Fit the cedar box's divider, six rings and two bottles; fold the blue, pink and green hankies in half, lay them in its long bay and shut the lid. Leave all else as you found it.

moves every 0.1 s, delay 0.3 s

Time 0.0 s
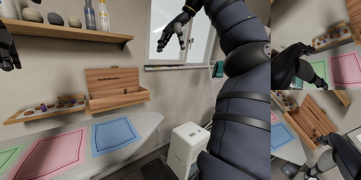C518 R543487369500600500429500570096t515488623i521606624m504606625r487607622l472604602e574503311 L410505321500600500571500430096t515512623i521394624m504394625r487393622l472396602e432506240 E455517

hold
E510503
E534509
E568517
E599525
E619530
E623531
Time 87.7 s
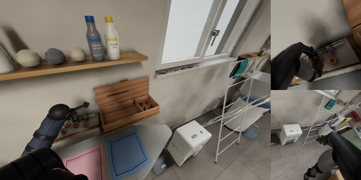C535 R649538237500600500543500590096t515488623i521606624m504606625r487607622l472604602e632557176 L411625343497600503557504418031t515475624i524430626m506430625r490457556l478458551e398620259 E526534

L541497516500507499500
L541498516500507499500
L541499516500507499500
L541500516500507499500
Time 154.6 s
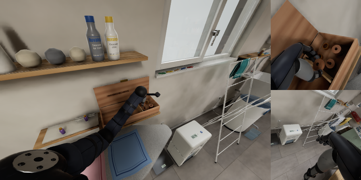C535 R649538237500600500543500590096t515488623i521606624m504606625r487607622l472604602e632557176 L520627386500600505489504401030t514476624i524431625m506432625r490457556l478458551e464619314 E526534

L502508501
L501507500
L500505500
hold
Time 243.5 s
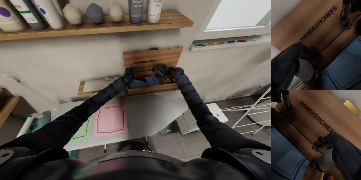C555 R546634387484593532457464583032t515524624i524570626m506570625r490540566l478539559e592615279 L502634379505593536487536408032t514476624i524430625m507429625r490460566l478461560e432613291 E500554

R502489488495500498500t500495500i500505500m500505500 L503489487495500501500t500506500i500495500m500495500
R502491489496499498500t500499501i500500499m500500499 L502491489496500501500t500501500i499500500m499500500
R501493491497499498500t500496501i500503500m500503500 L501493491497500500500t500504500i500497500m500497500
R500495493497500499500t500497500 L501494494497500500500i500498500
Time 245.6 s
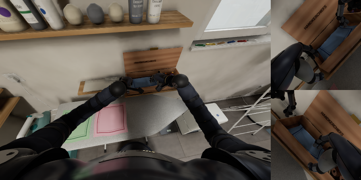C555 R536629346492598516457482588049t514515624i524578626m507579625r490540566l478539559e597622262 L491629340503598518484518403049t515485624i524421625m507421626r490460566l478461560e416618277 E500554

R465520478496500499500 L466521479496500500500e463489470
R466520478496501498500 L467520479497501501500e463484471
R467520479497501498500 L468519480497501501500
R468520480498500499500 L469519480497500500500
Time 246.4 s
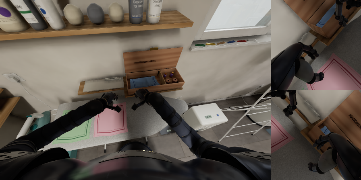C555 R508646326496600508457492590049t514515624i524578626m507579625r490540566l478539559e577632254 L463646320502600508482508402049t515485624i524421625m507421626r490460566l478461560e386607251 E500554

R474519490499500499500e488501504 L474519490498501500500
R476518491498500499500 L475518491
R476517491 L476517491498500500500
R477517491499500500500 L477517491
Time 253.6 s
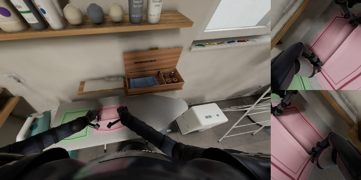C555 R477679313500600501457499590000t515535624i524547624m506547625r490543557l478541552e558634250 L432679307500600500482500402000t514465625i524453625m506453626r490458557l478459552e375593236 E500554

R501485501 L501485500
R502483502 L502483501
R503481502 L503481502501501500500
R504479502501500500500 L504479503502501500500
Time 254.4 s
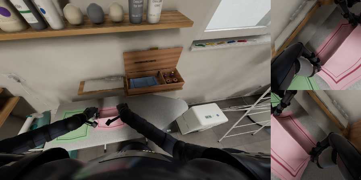C555 R478666314499600502457498590000t515536624i524548625m506545624r490543556l478542551e559634252 L434666308500600502481502402000t514464625i523453625m506452626r490457556l478458551e371584237 E500554

R513481506502500501500 L512481505502500500500
R516483506502499501500 L515483505502500499500
R518485506502499500500 L518484506503500499500
R518486506502500501500e516497505 L518486506
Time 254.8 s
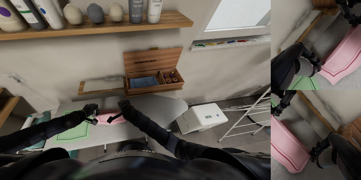C555 R482657316497600505457495590000t515536624i524548625m506545624r490543556l478542551e561634253 L437657310501600505482505402000t515464625i523452625m506453626r490457556l478458551e370583238 E500554

R517487506502500501500 L517487506502499500500
R515489506 L516489505502499500500
R514490505501500500500 L514490504
R512491504502500501500 L511492503501500500500
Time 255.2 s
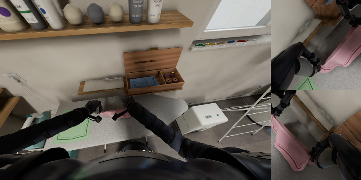C555 R489650319496600508457491590000t515536624i524548625m506545624r490543556l478542551e567633255 L444650313502600508482509402000t515464625i523452625m506453626r490457556l478458551e372588240 E500554

R510493503 L510493502
R508494502 L508494502501500500500
R506495502 L506495502
L503498502501500500500
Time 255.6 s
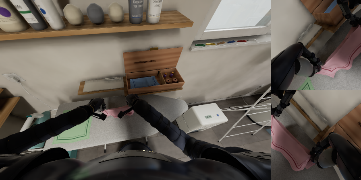C555 R496645321495599511457488589000t515536624i524548625m506545624r490543556l478542551e573632256 L451646315502599511483511402000t515464625i523452625m506453626r490457556l478458551e377596243 E500554

hold
R500500500
L500500499
hold
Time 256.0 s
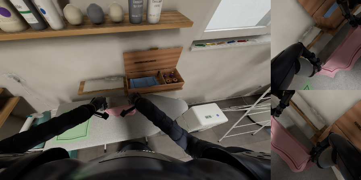C555 R497644322495599511457488589000t515536624i524548625m506545624r490543556l478542551e574632256 L453644315502599512483512402000t515464625i523452625m506453626r490457556l478458551e378598244 E500554

hold
hold
hold
hold
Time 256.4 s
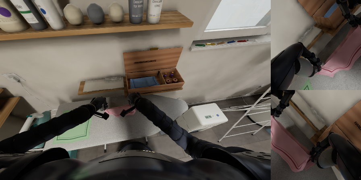C555 R498644322495599511457488589000t515536624i524548625m506545624r490543556l478542551e574632257 L453644315502599512483512402000t515464625i523452625m506453626r490457556l478458551e378598244 E500554

hold
hold
hold
hold
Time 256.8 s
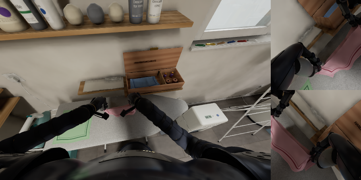C555 R498644322495599511457488589000t515536624i524548625m506545624r490543556l478542551e574632257 L453644315502599512483512402000t515464625i523452625m506453626r490457556l478458551e378598244 E500554

R503498501501500500500 L503498501
R506496502 L505496502501500500500
R509495503501500501500 L508494504
R511493504502500501500 L511493505502500499500
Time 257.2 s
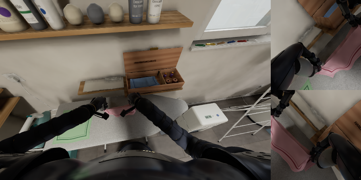C555 R498644322495599511457488589000t515536624i524548625m506545624r490543556l478542551e574632257 L453644315502599512483512402000t515464625i523452625m506453626r490457556l478458551e378598244 E500554

R514492506502499501500 L514491505502500499500
R516490507502499501500 L516490506503500500500
R519488508503500502500 L519488507503500500500
R521486509503500502500 L521486508503500499500
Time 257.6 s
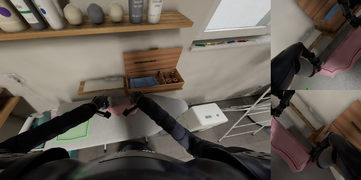C555 R501642323494599513457486589000t515536624i524548625m506545624r490543556l478542551e577631256 L456642317503599514483514402000t515464625i523452625m506453626r490457556l478458551e380601246 E500554

R524485509503500501500 L523484510504500499500e520517519
R525484510503500501500 L524484510504500500500e523517522
R525484511504500502500 L524484510504500500500e525517521
R525484511504500502500 L525484510504500499500e526515520
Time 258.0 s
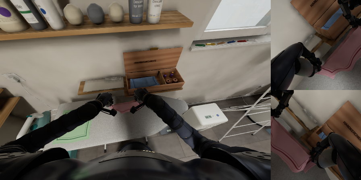C555 R509636327492598517457481588000t515536624i524548625m506545624r490543556l478542551e584629257 L464636320504598518483518403000t515464625i523452625m506453626r490457556l478458551e387608251 E500554

R524483511504500502500 L524484510504499499500e527512521
R523483512504500502500 L523483511504499499500
R522483512504499502500 L522483512504500499500
R522482513504499502500 L522483513505500499500
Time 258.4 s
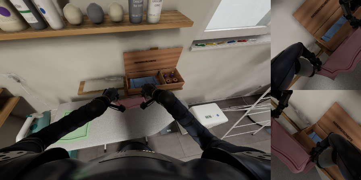C555 R521628332489597523457475587000t515536624i524548625m506545624r490543556l478542551e595624257 L476628325504597525484525405000t515464625i523452625m506453626r490457556l478458551e401616262 E500554

R521482515504500502500 L521482514505500499500
R520482515505500503500 L520481514505500499500
R520482515505500503500 L519481514506500499500
R520482515505500502500 L519482514506500499500
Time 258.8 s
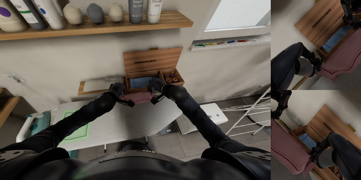C555 R530621338486595529457468585000t515536624i524548625m506545624r490543556l478542551e603619258 L486621331506595531485532406000t515464625i523452625m506453626r490457556l478458551e412619271 E500554

R520482515505500502500 L519482514505499499500
R520482515505500503500 L519482515505499499500
R519483516504500503500 L518483516505500499500
R516485518504499502500 L516485518505500500500e514493517
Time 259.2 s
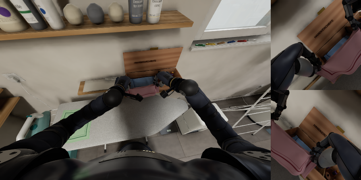C555 R538614344483592535459461582000t515536624i524548625m506545624r490543556l478542551e608616258 L494614337507592538485538409000t515464625i523452625m506453626r490457556l478458551e419620277 E500554

R512489522504500501500 L512488521505500500500e511492516
R509492524503500501500 L508492524504500499500e508493512
R505496526502500501500 L504496526e504494509
R502499526502500501500 L502499525502500499500e502494507
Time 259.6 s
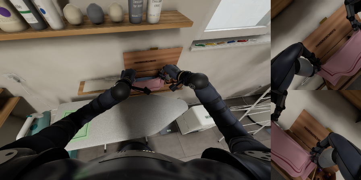C555 R547605353479589541460454579000t515536624i524548625m506545624r490543556l478542551e613610261 L502605345507589545486546412000t515464625i523452625m506453626r490457556l478458551e429617286 E500554

R500503522 L501502522
R500505517 L500505517500500500500
R500505514500500500500 L500505514
R500505511499500500500 L500505511
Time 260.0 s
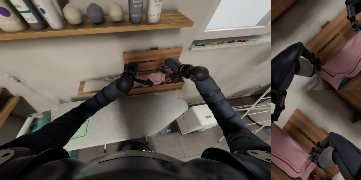C555 R549604362478587543460451578000t515536624i524548625m506545624r490543556l478542551e612609265 L504604355508587548487549414000t515464625i523452625m506453626r490457556l478458551e430615289 E500554

R500507507499500499500 L500507507499500500500
R500509503498500499500 L500509503498500500500
R500508500 L500508500498500500500
R500506499499500499500 L500506499498500500500
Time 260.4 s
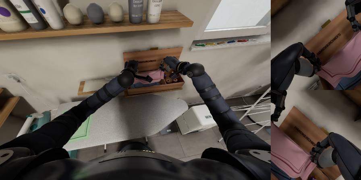C555 R549606369478587543460452578000t515536624i524548625m506545624r490543556l478542551e610609269 L504606362507588548487548413000t515464625i523452625m506453626r490457556l478458551e431614290 E500554

L500504499
R500501500 L500501500
hold
hold
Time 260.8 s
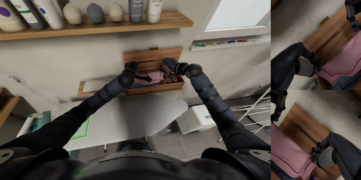C555 R549610370479589541459454579000t515536624i524548625m506545624r490543556l478542551e609610270 L504610362507589545487545412000t515464625i523452625m506453626r490457556l478458551e431614289 E500554

hold
hold
hold
hold
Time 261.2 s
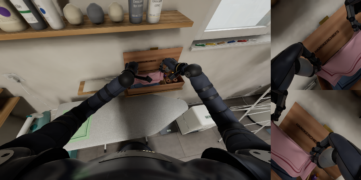C555 R549610370479589541459454579000t515536624i524548625m506545624r490543556l478542551e609610270 L504610363507589545487545412000t515464625i523452625m506453626r490457556l478458551e431614289 E500554

hold
hold
hold
hold
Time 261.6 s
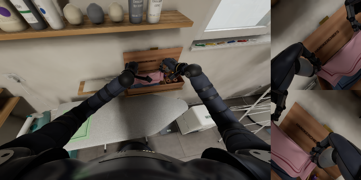C555 R549610370479589541459454579000t515536624i524548625m506545624r490543556l478542551e609610270 L504610363507589545487545412000t515464625i523452625m506453626r490457556l478458551e431614289 E500554

hold
hold
hold
hold
R500500500 L500501500
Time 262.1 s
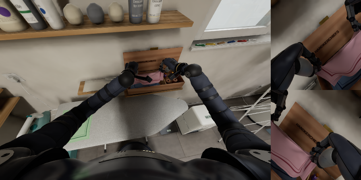C555 R549610370479589541459454579000t515536624i524548625m506545624r490543556l478542551e609610270 L504610363507589545487545412000t515464625i523452625m506453626r490457556l478458551e431614289 E500554

R500503500499500500500 L500503500499500501500
R500506501498500499500 L499506500498500501500
R499509501497500498500 L499509500497500500500
R499510499496500498500 L499511499496500500500
R499510495496500498500 L500510495496500501500
R500509491497500498500 L501508490496500501500
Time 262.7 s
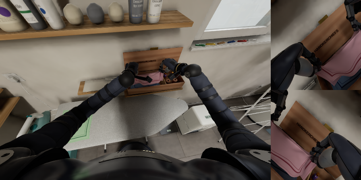C555 R549612370480590539459456580000t515536624i524548625m506545624r490543556l478542551e609610270 L504612363507590543486544411000t515464625i523452625m506453626r490457556l478458551e431615289 E500554

R502508488497500498500 L502506487496500500500
R502507488497500499500 L503506487496500500500
R501508491497500499500 L502507490497500501500e500501499
R500510496497500498500 L500509495497500501500e498500499
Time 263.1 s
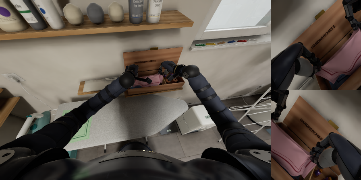C555 R549616368482592535458461582000t515536624i524548625m506545624r490543556l478542551e609610269 L504616360506592538486539409000t515464625i523452625m506453626r490457556l478458551e432616288 E500554

R498512502497500498500 L498511501
R497513506 L497513505497500500500
R497512508498500500500 L497514507
R497511509 L498512509499500500500
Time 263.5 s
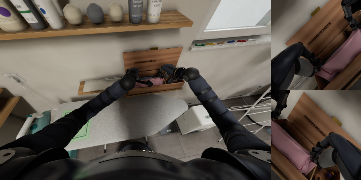C555 R549620364485594530457466584000t515536624i524548625m506545624r490543556l478542551e610610268 L505620356505594533486533407000t515464625i523452625m506453626r490457556l478458551e431617287 E500554

R497510510 L498511510
R498510511 L498510511
R498509511501500500500 L497510511
R498509511 L497509512501500500500
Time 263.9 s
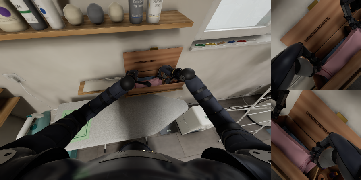C555 R548625367485595528457468584000t515536624i524548625m506545624r490543556l478542551e608611270 L504625359505595531486531406000t515464625i523452625m506453626r490457556l478458551e431617286 E500554

R498509511 L497509512
R498508511501500500500 L498509511501500500500
R498509511 L498509511501500500500
R498509511501500500500 L498510511502500500500
